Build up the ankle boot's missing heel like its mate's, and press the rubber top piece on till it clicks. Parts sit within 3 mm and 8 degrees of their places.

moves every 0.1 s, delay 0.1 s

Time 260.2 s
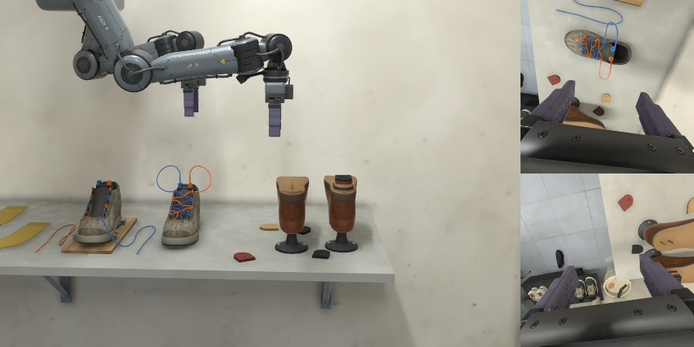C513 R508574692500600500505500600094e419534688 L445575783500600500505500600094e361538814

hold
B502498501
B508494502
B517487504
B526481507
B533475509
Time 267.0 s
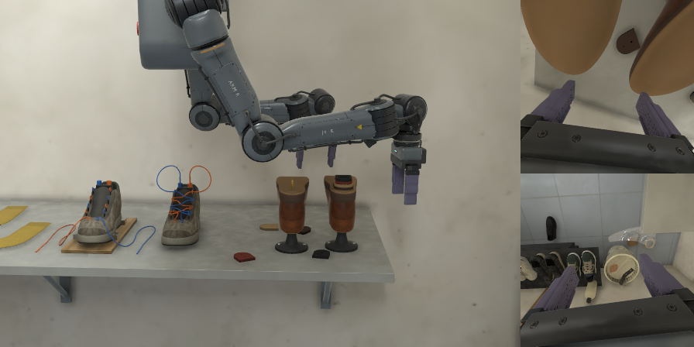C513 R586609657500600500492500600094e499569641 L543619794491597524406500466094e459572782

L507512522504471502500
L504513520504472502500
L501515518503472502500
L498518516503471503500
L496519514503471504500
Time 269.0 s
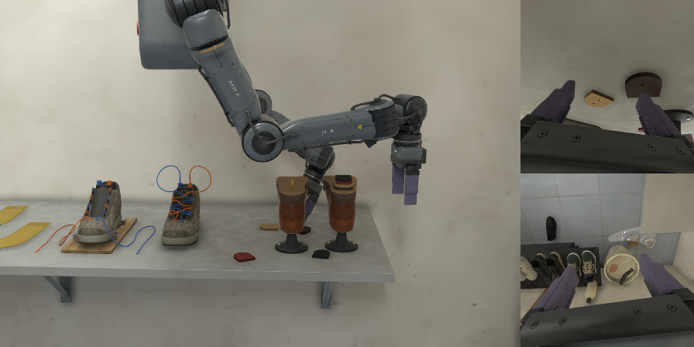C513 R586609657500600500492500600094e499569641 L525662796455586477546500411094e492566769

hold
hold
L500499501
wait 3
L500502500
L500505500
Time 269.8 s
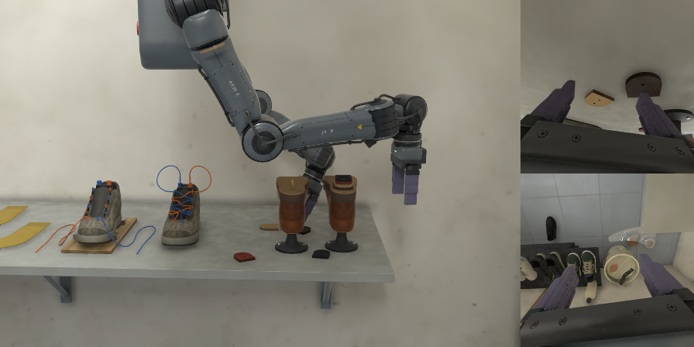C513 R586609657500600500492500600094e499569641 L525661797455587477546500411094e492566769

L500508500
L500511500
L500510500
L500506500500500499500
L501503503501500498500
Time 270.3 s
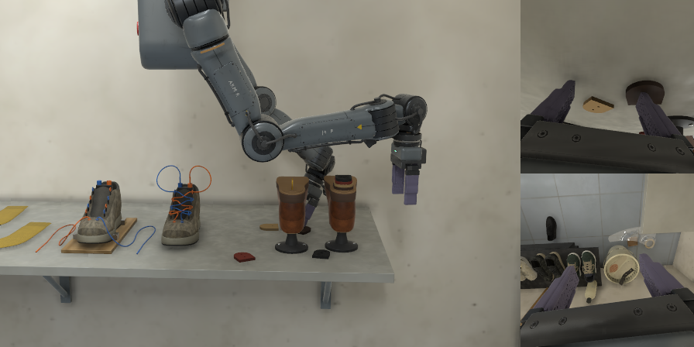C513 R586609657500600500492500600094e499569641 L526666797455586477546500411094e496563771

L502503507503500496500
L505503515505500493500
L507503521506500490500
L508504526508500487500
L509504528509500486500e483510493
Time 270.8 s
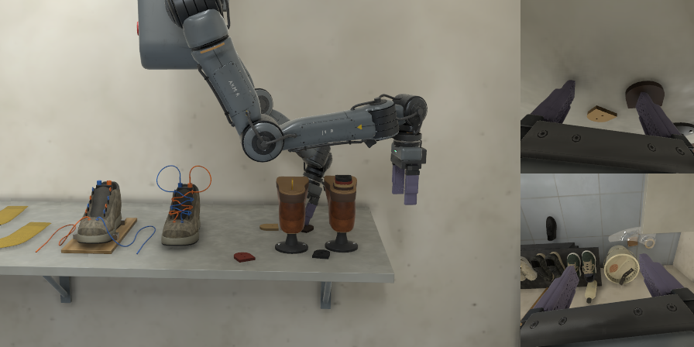C513 R586609657500600500492500600094e499569641 L529667804468593482546499411094e490567769

L509504527508500487500e486508494
L508503525507499489500
L505503518506499492500
L503502511504500496500
L501498505502500498500
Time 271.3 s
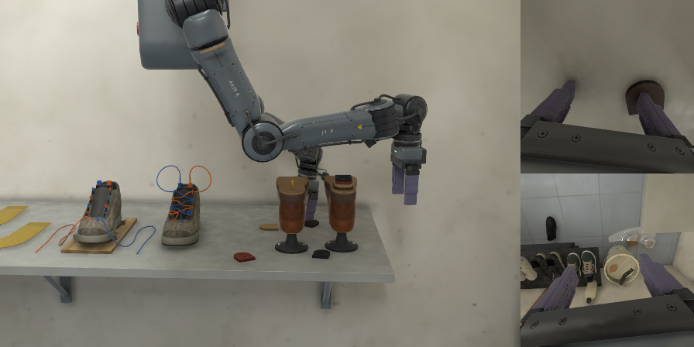C513 R586609657500600500492500600094e499569641 L533667816487599492546499411094e486569767

L500495501
L500494497501498500500
L502496495501496499486
L504497491502491498500
L506497486502487497500
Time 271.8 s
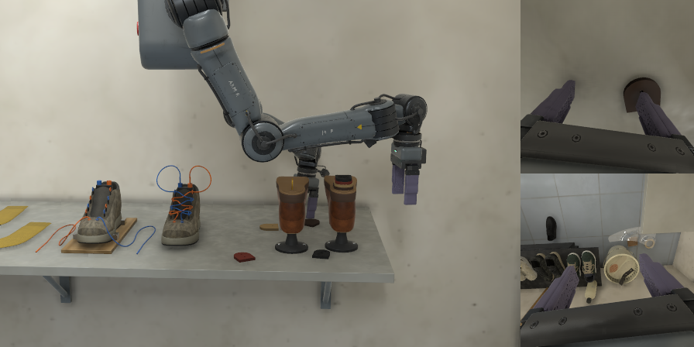C513 R586609657500600500492500600094e499569641 L534665816490599494549499413094e485570764

L508499480503484496500
L509500479504482496500
L508500480503483497500
L507499485503485497500
L505499490502490498500
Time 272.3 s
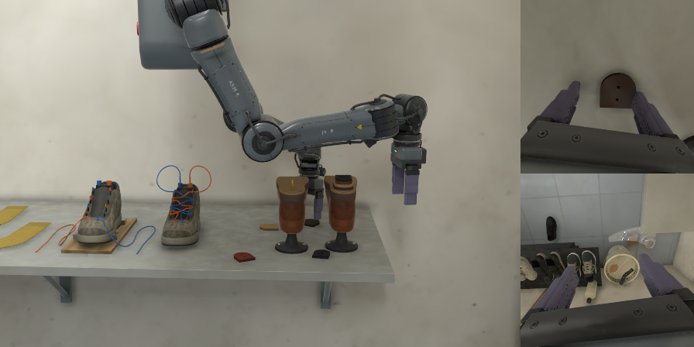C513 R586609657500600500492500600094e499569641 L538665806498600497572500431080e486570752

L502500493501494499500
hold
hold
hold
L501505500
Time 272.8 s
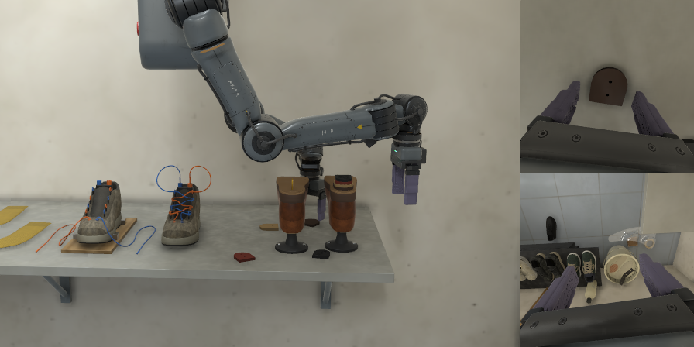C513 R586609657500600500492500600094e499569641 L539664803500600500580500439080e487570748

L502510500500500500488
L502511500e501500506
L501510500500500500460
L499507501501500500460
L500502501501500500460
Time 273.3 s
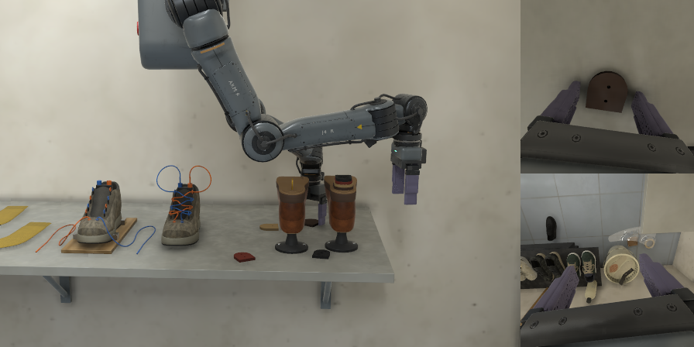C513 R586609657500600500492500600094e499569641 L540669803500600500579500439073e488570750

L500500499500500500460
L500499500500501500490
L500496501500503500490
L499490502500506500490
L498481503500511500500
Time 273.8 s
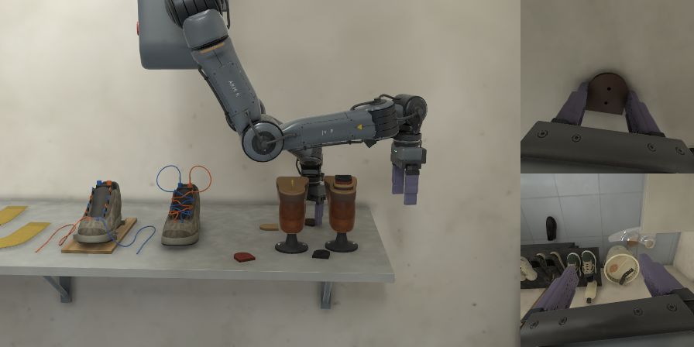C513 R586609657500600500492500600094e499569641 L540669803500600500578500438057e487570750

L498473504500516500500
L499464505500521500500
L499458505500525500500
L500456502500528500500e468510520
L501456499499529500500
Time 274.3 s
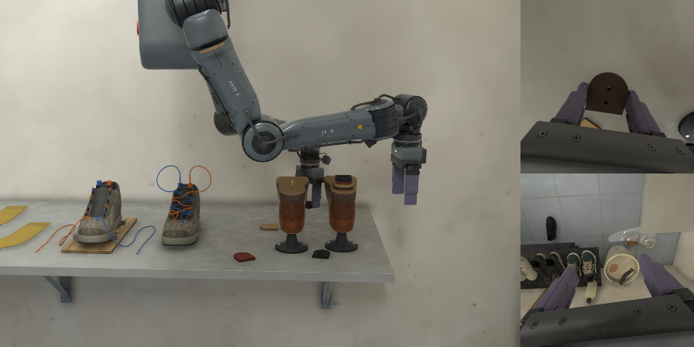C513 R586609657500600500492500600094e499569641 L539652805501600501553500415058e477573751

L502458495499528500500
L504459491499528500500
L503463486500529501500
L501466483500529501500
L498471479499528500500
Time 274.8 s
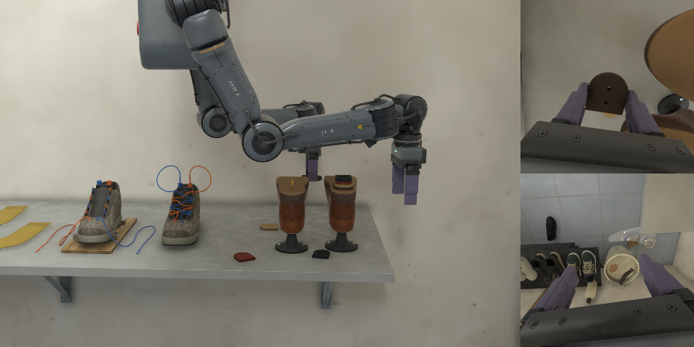C513 R586609657500600500492500600094e499569641 L541629801501600501501501400057e463576765

L496475475499528500500
L493480470500528500500
L491484466500528500500
L489488462500528501500
L488491460499528501500
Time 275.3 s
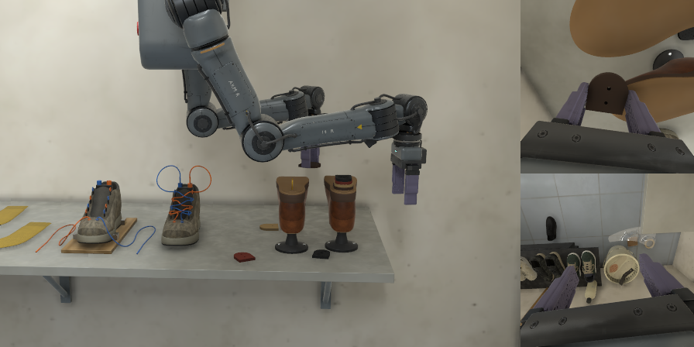C513 R586609657500600500492500600094e499569641 L538616786501600500449501414057e453576769

L487493458499528500500
L486494456499528500500
L485496455500528500500e483500494
L485498456500528500500
L484500455499527500500
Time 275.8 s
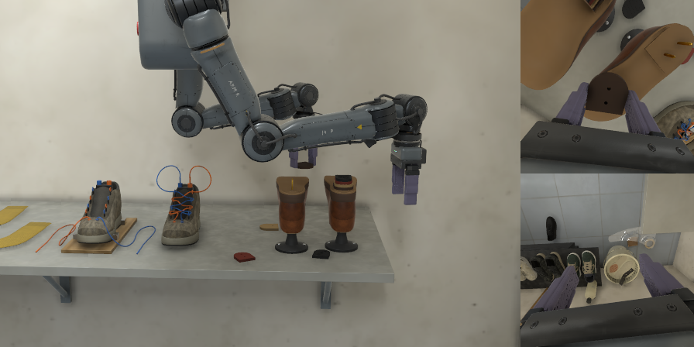C513 R586609657500600500492500600094e499569641 L529612760500600500409500459057e442576767

L485501457499526500500
L486502462500523500500
L489502469500519500500
L493503479500513500500
L497504487500507500500
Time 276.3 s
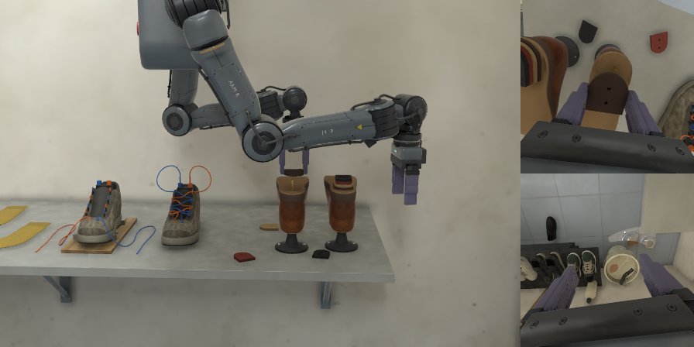C513 R586609657500600500492500600094e499569641 L522613741500600500400500499057e439575768

L499503495500503500500
hold
L500500500
hold
hold
L501501500499500500500
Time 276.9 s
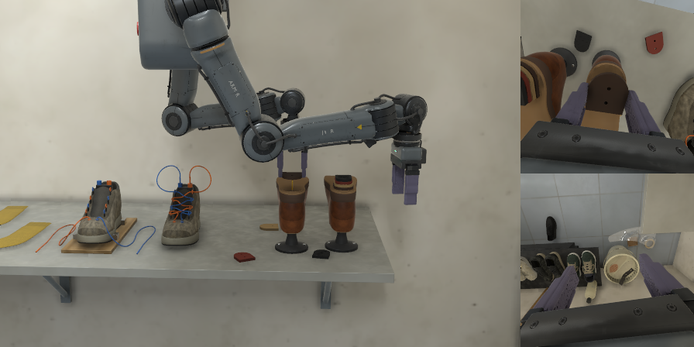C513 R586609657500600500492500600094e499569641 L521614737500600500400500505057e438575768

L501503500
L500504499
L500505500
L500506500
L500506500
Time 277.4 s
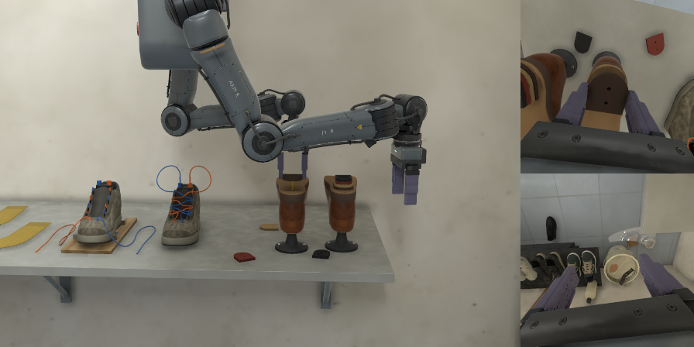C513 R586609657500600500492500600094e499569641 L522615737500600499400500505057e438575766

L500506500
L500505500
L500505500
L500506500
L500506500
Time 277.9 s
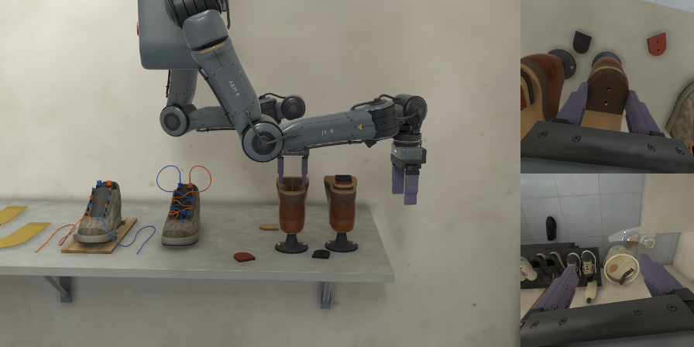C513 R586609657500600500492500600094e499569641 L522619737500600499400500505057e437575765

L500505500
L500505500
L500505500
L500505500
L500504500
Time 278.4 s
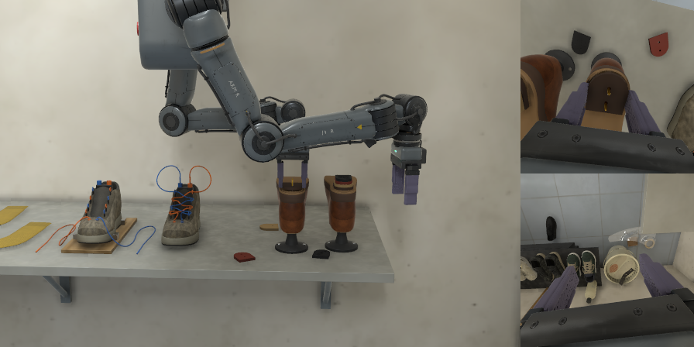C513 R586609657500600500492500600094e499569641 L522622737500600499400500505057e436575764

hold
hold
L500501500500500500512
hold
hold
hold
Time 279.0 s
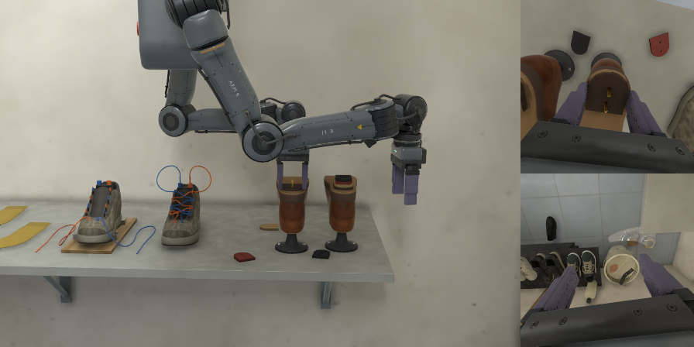C513 R586609657500600500492500600094e499569641 L522623737500600499400500505069e436575764

hold
R500500500
L500498500500500500516
L500493500
L500486501
L501477501
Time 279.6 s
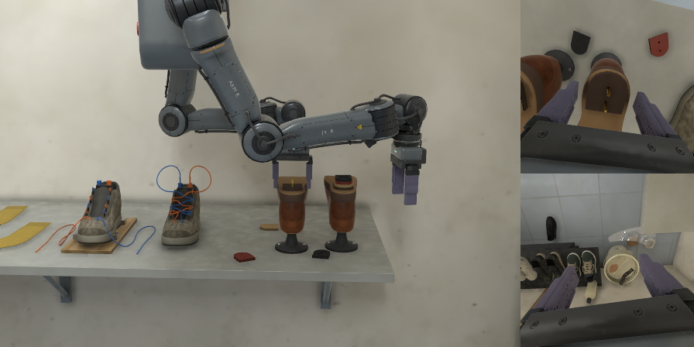C513 R586609657500600500492500600094e499569641 L522621737500600499400500505085e437575765

L500474500
L500480500
L500488500
L500494499
hold
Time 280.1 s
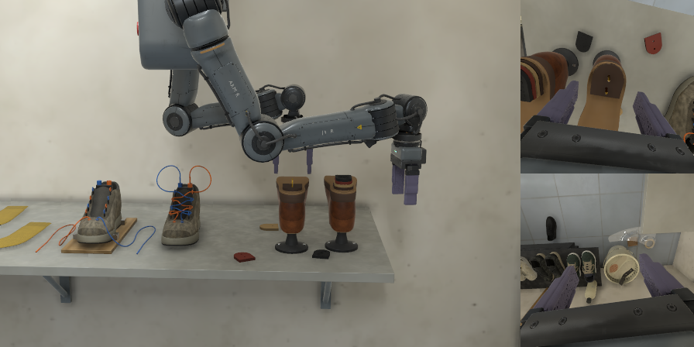C513 R586609657500600500492500600094e499569641 L522610737500600499400500505085e440575768

hold
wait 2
B499498502
B494491508
B488479517
B482467527
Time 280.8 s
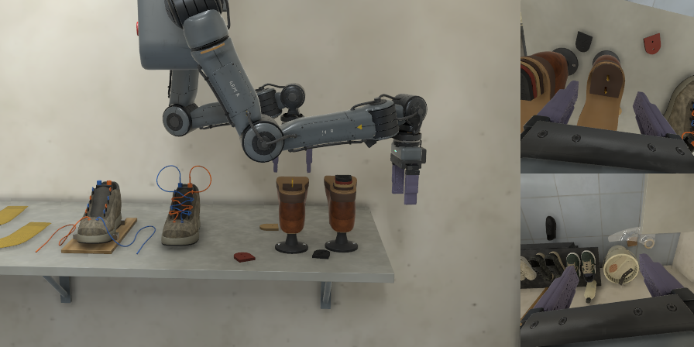C513 R586609657500600500491500600094e498569640 L521610737500600500400500504085e438575766

B478457535
B475451540
B474448542
B474448542
B476451539
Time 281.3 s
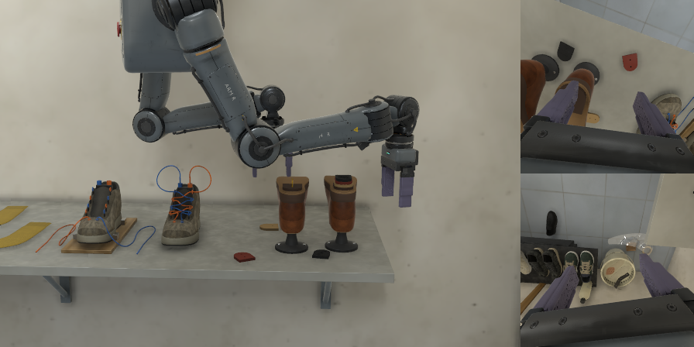C513 R579609651500600500477500597094e495569622 L504610721500600499400500491085e419575739

B479459534
B484469526
B490480516
B496492506
hold
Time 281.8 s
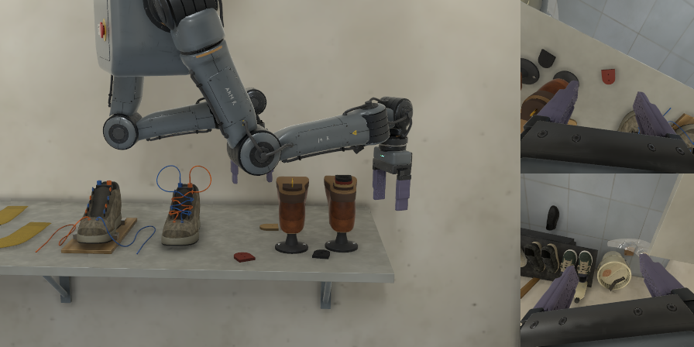C513 R575609644500600500466500594094e495569607 L492610705500600499402500480085e405575714

hold
hold
hold
hold
hold
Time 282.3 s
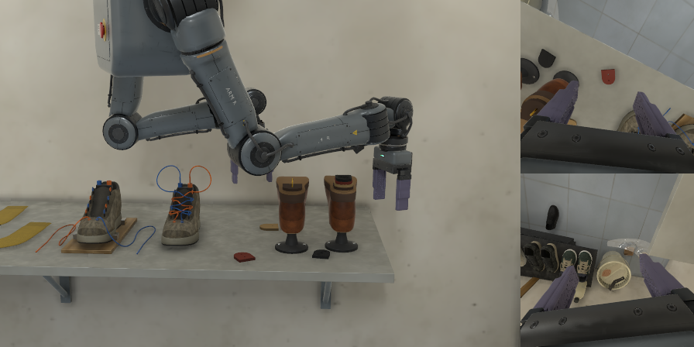C513 R575609645500600500466500594094e495569607 L493610705500600499402500480085e405575714

L500503505500503500500
L500507511501507500500
L500513521502512500500
L501519532503517500500
L502525541504523500500
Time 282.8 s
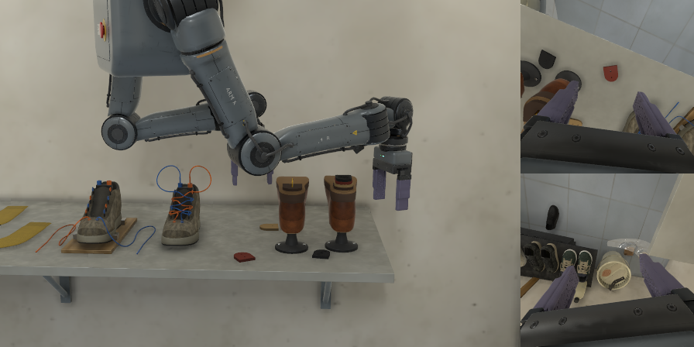C513 R575609645500600500466500594094e495569607 L493613710500600501400500490085e404575712

L502529547505527500491
L502530550506529499500
L503531551506529498500
L503531551505529497500
L504530551505530497500
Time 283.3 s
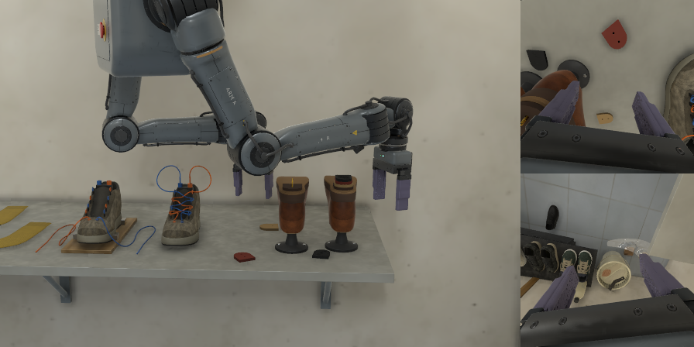C513 R575609645500600500466500594094e495569607 L494629736504600509408500539076e405576706

L505530550504530497500
L506530551504529496500
L507531550504529496500
L507530549503529496500e522500531
L510529549502529496500
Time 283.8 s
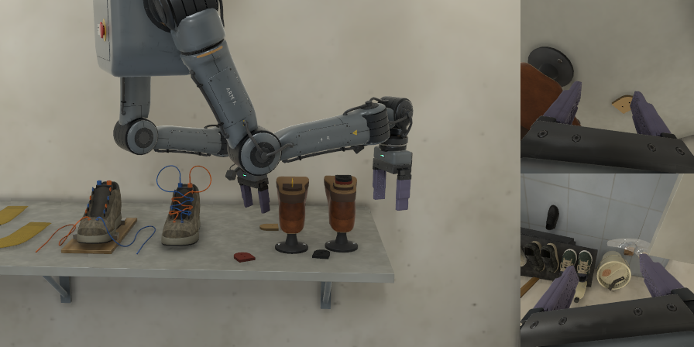C513 R575609645500600500466500594094e495569607 L496647763515598510444500583076e416577705

L513528547502529496500
L514524540501525496500
L513519532500520497500
L510514522500514499500
L506508513501508500500
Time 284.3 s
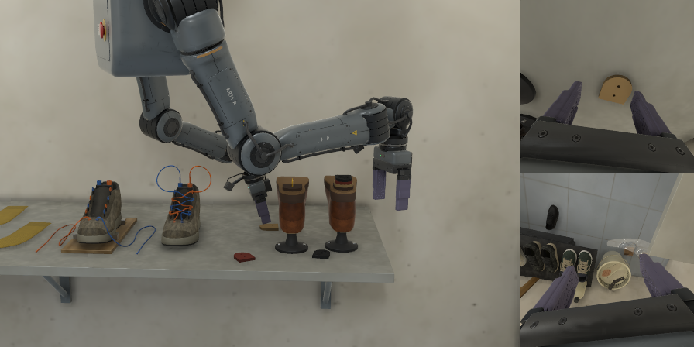C513 R575609645500600500466500594094e495569607 L503661787525597502490501600076e430572731

L502504505501504500500
hold
hold
hold
hold
hold
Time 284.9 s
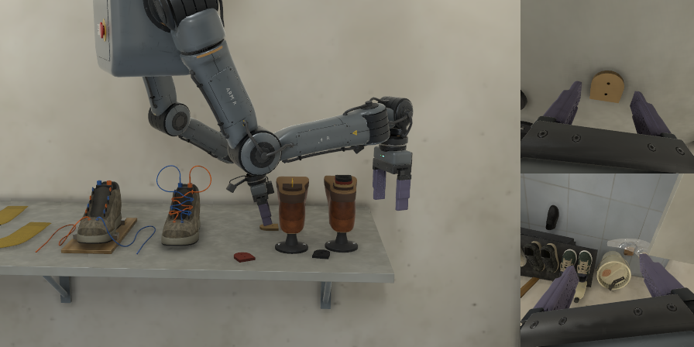C513 R575609645500600500466500594094e495569607 L504663790526597501498500600076e433570736

L501500500
hold
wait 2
L501503500
L503505500
L506508500
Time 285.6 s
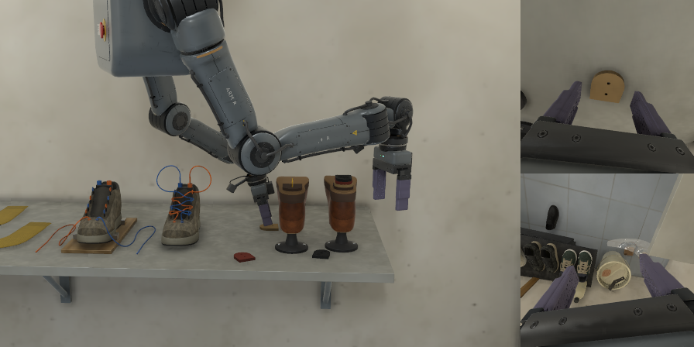C513 R575609645500600500466500594094e495569607 L505664790526597501498500600076e435569737

L508510500500500500488
L507509500
L505505500500500499460
L501502500500499500460
L500501500500499500460
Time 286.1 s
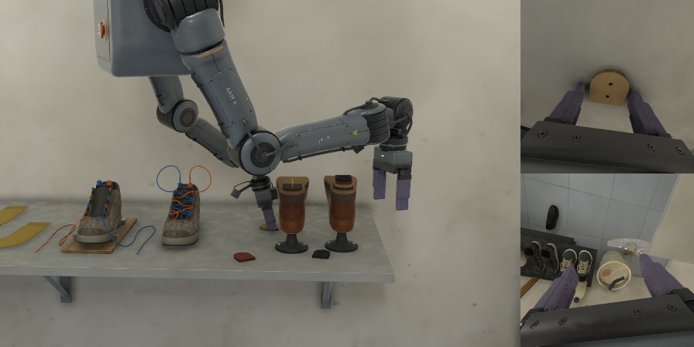C513 R575609645500600500466500594094e495569607 L508668790526597500498500600060e439567739

L501500500500500500490
L500500500500500500490
L497497498500498500490
L494491496500495499500
L489484491500491499500
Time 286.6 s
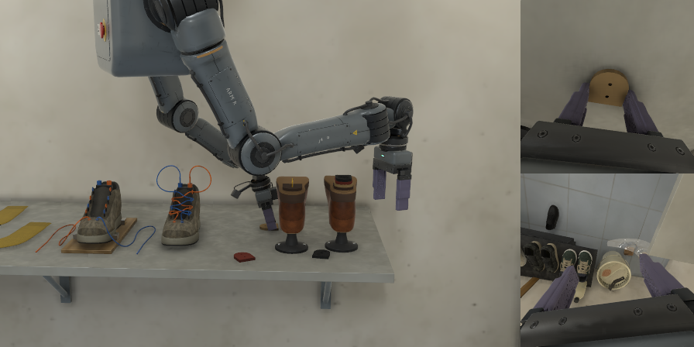C513 R575609645500600500466500594094e495569607 L508668790526597501496500600053e438568738

L486476486500487499500
L484467481500482499500
L483460477500478500500
L485456473499477500500
L489455470499476500500
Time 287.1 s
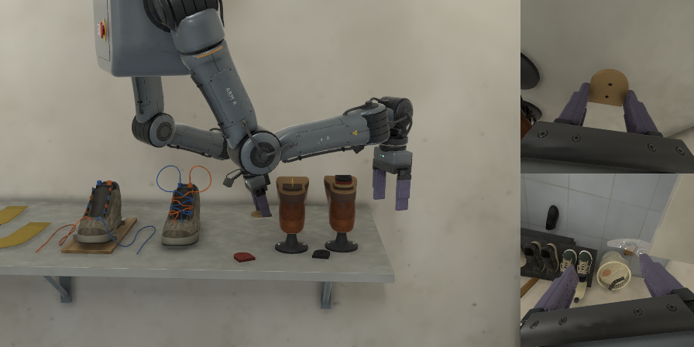C513 R575609645500600500466500594094e495569607 L500652781526596509468500595053e423576719

L493455469500475501500
L498455468500474501500
L503455467499474501500
L509457466499474501500
L519463466499473500500
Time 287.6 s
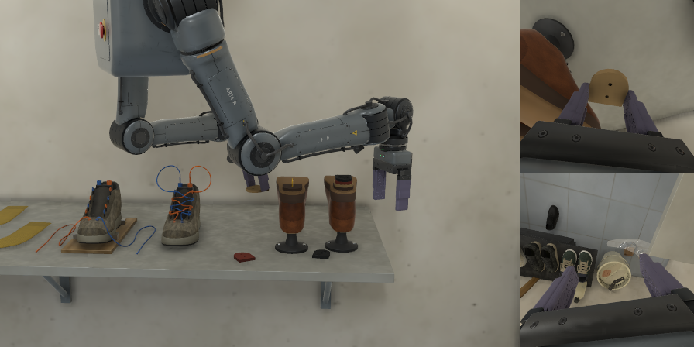C513 R575609645500600500466500594094e495569607 L498625762517596520425500566053e409577708

L528469466499473500500
L535477467499473500500
L538485469499474500500
L534492474500478500500
L529497479500482500500
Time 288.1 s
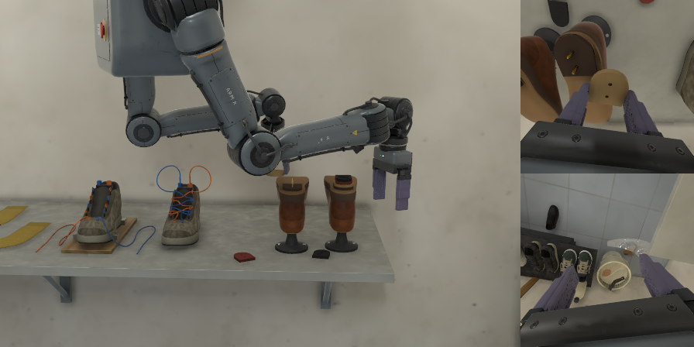C513 R575609645500600500466500594094e495569607 L512612746507597525403500525053e420575726

L519502486500488500500
L511505492500493500500
L504504496
hold
hold
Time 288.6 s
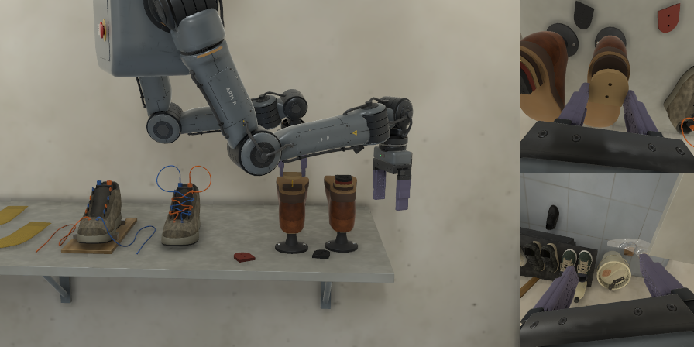C513 R575609645500600500466500594094e495569607 L522613739501597526400500505053e432573729

hold
L500501500
L500502500
L500504500
L500505500
L500505500
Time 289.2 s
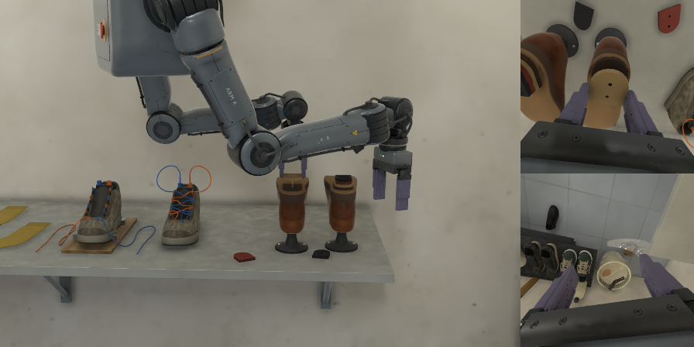C513 R575609645500600500466500594094e495569607 L522614739501597526400500505053e432573728

L500506500
L500506500
L500506500
L500505500
L500505500
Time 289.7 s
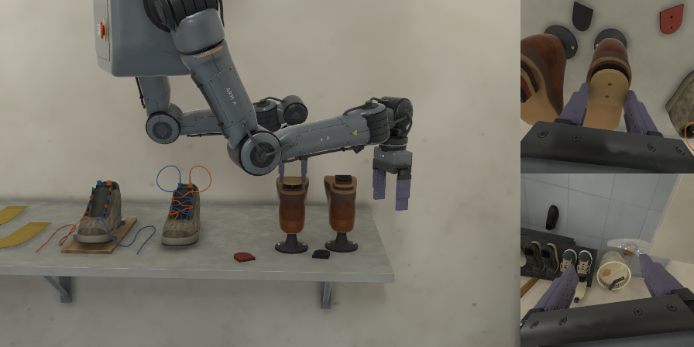C513 R575609645500600500466500594094e495569607 L522617739501597526400500505053e431573728

L500506500
L500506500
L500504500
hold
hold
L500500500
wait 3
L500500500500500500512
hold
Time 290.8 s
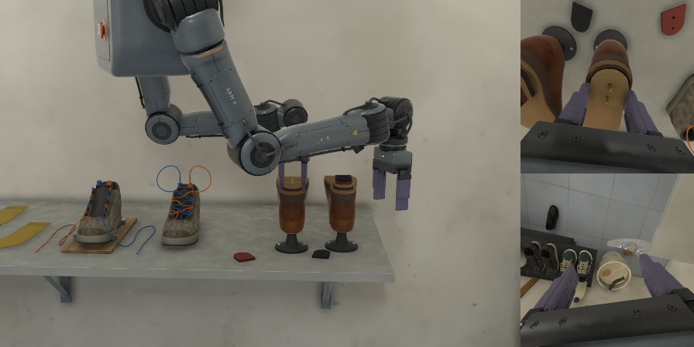C513 R575609645500600500466500594094e495569607 L522619739501597526400500505053e431573728

hold
hold
L500497496499500500516
L499490485496502500500
L495486479494505500500
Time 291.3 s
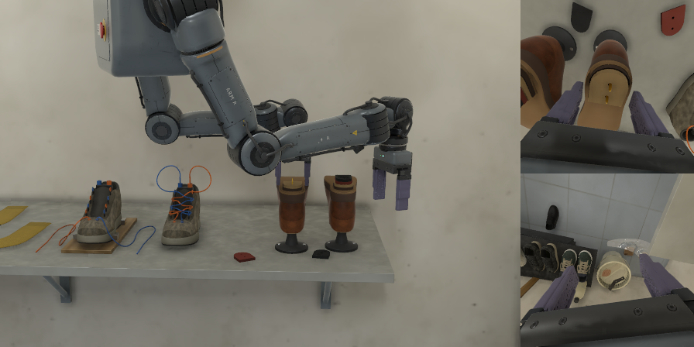C513 R575609645500600500466500594094e495569607 L522619738501597526400500505079e431573727

L485489485496509500500
L478494492499514501500
L479498489498518501500
L482507483497521501500
L479523481496523502500
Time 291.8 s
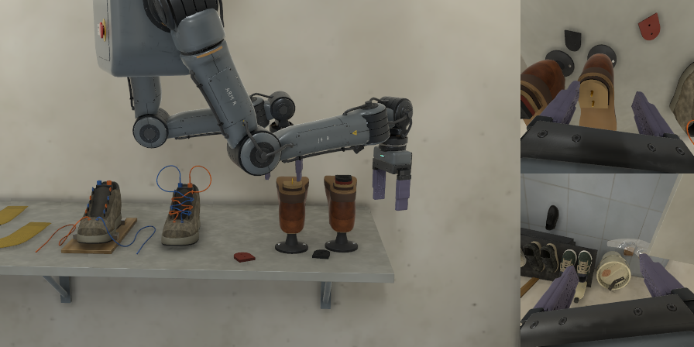C513 R575609645500600500466500594094e495569607 L514614730505598518404500526081e422576721

L475537483495524502500
L474545487495523503500
L475548490496521503500
L476548492497520503500
L475548493497519503500
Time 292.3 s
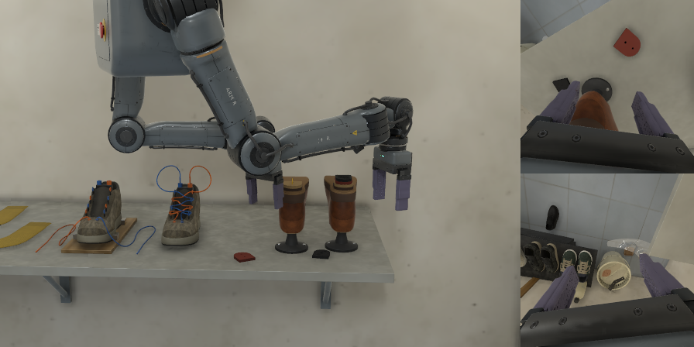C513 R575609645500600500466500594094e495569607 L501634722506600507424500565081e408576707

L476548495497518503500
L478544495498516503500
L482537496498514503500
L486528498498511502500
L492518499499507501500
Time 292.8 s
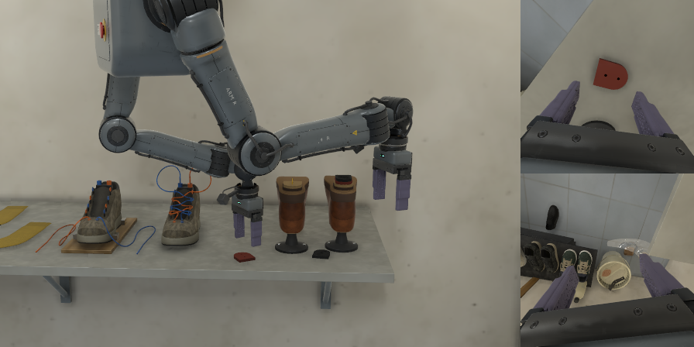C513 R575609645500600500466500594094e495569607 L488659719501600501449500586081e403576703

L495510499500503501500
hold
L500500500500500500500
hold
L500500500
L500502500
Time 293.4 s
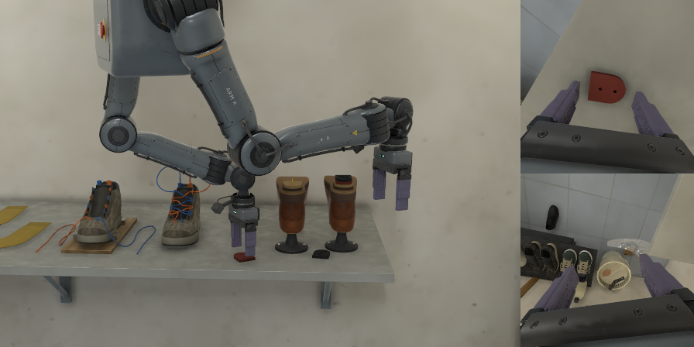C513 R575609645500600500466500594094e495569607 L486664719500600500455500589081e403576704

L500506500
L500510500500501500488
L500511500
L500509500500500500460
L500505500500499500460
